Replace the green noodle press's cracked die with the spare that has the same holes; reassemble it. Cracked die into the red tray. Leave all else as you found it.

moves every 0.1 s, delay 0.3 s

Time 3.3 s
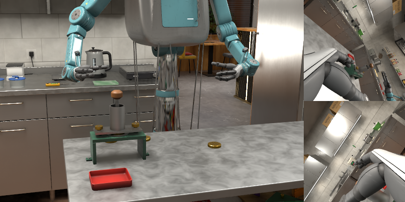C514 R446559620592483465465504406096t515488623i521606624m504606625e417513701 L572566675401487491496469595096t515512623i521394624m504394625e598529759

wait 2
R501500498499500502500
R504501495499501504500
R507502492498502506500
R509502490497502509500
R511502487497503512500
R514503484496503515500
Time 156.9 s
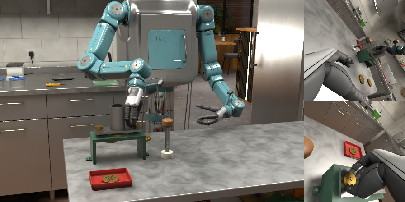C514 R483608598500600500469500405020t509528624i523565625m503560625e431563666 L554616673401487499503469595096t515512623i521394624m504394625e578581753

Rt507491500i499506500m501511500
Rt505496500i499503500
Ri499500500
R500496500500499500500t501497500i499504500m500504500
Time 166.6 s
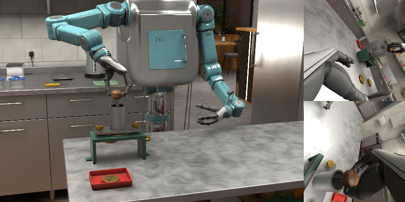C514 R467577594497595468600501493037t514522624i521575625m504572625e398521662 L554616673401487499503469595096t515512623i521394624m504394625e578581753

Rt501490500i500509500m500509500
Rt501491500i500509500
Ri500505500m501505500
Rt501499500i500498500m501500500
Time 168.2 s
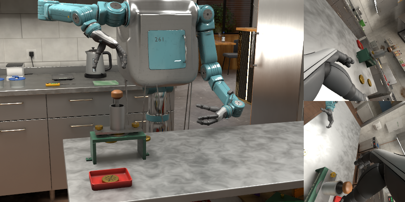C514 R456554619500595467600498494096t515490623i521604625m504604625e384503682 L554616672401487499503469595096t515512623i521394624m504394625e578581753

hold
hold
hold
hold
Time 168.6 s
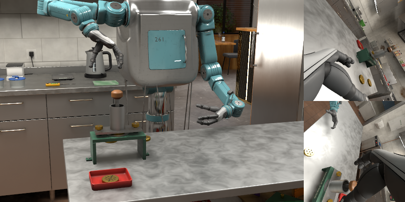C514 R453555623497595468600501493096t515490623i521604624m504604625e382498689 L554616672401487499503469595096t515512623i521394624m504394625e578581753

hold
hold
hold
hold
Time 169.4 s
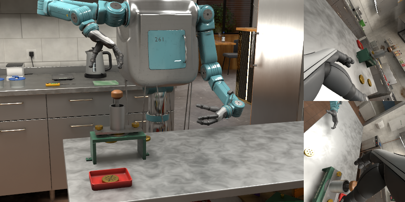C514 R453555623497595468600501493096t515490623i521604624m504604625e382498688 L554616672401487499503469595096t515512623i521394624m504394625e578581753

done
